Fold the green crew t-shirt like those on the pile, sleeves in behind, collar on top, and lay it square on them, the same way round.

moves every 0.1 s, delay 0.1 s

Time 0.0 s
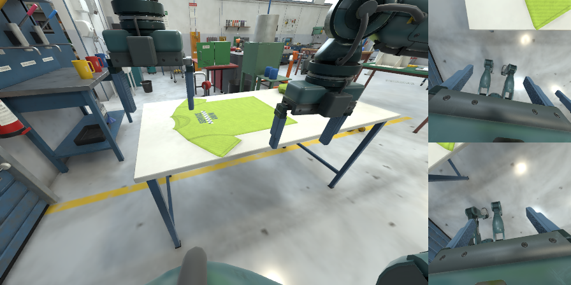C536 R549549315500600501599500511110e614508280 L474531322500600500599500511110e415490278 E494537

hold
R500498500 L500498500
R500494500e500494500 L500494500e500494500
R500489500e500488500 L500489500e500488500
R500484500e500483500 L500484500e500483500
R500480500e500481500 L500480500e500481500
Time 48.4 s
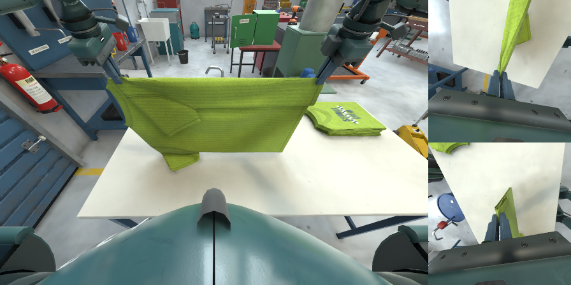C548 R583554362500598521500521402005e614511283 L427553363500598521500521402005e391512287 E500548

R500526526 L500525526
R500526525502500500500 L499525525502500501500
R500524524 L500524524
R501523523502500500500e487508514 L500523523502500500500
R500521521 L500522522
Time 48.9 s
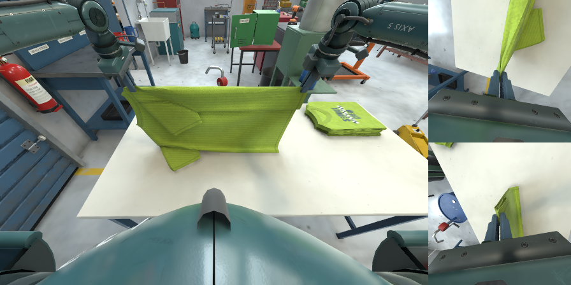C548 R584568376500597523500523403005e607517292 L427568376500597523499523403005e398517295 E500548

R500520520502500499500 L499521521502500500500
R500519519 L500518519
R500517517 L500516517502500500500
R500515515501500500500 L500515515
R500513514 L499513513
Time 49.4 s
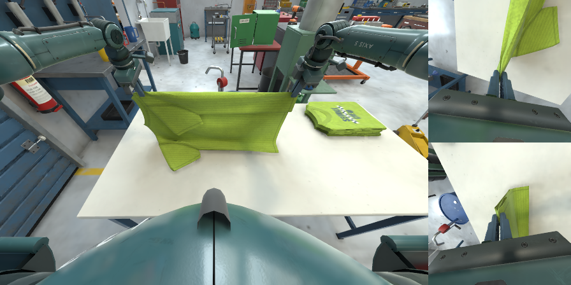C548 R583578387500597525500525403005e600523300 L428578387500597525499525403005e405524302 E500548

R500512513 L500512513
R500511512 L500511512
R501510511 L500510511
R500508509 L500508510
R500505506 L500506506
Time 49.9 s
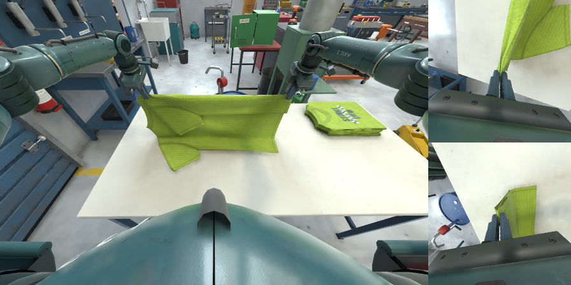C548 R584585393500597525500525403005e592528305 L427585394501597525499525403005e412529307 E500548

hold
R501500500
hold
hold
hold
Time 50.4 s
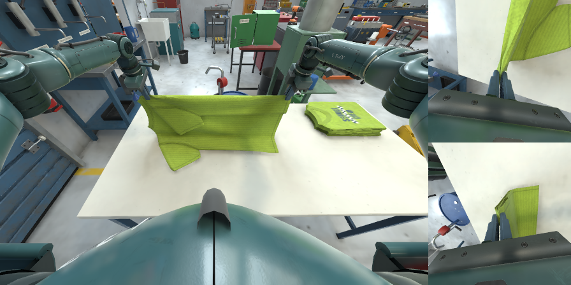C548 R584586395500597526500526403005e590530306 L428587395500597525499525403005e414531308 E500548

hold
hold
hold
hold
hold
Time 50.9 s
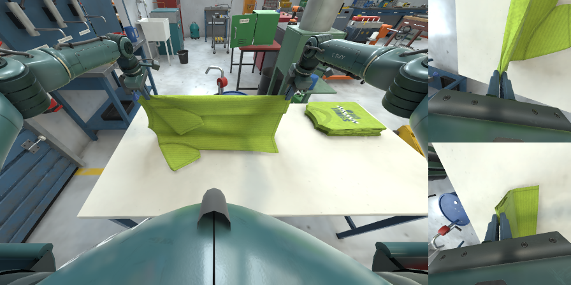C548 R584586395500597526500526403005e590530306 L428587395500597525499525403005e414530308 E500548

hold
hold
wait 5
R500502496501500500500 L500502497
R500505492 L500505493501500500500
R501507489501500500500 L499507491502500500500
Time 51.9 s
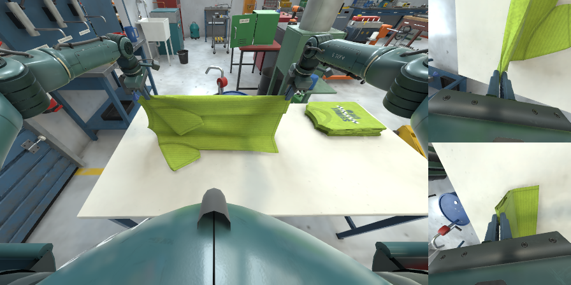C548 R583587394500597526500526403005e591529305 L428587395500597525500525403005e413530307 E500548

R500508488502500500500 L499508490e485497492
R500510487 L500510489502500500500e485496492
R500511486502500500500 L501510488503500500500
R500512485503500500500 L500511487
R500512484503500500500 L499512486502499500500
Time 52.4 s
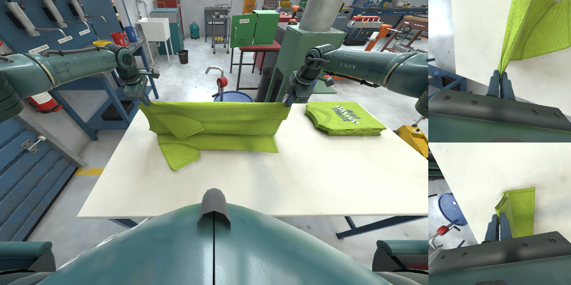C548 R583592388500596529500529404005e601528300 L428592389500596529499529404005e405529303 E500548

R501514484503500501500 L500514485503500500500
R501515483 L500516484503500500500
R500516482502500500500 L500517484503500500500
R500516481503500500500 L500517483
R500518479503500500500 L499518482502500500500
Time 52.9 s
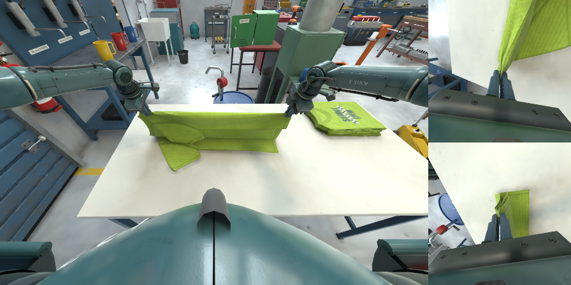C548 R583599379500594533500533406005e610529293 L428599381500594534500534406005e396531297 E500548

R500518478503500500500e513500487 L499519481503500500500
R500520478503500500500 L499520480503500500500
R500521477 L500521479503500500500e489504490
R500524475502500500500 L500523478503500500500e489503489
R500524475503500500500e514516485 L500523478
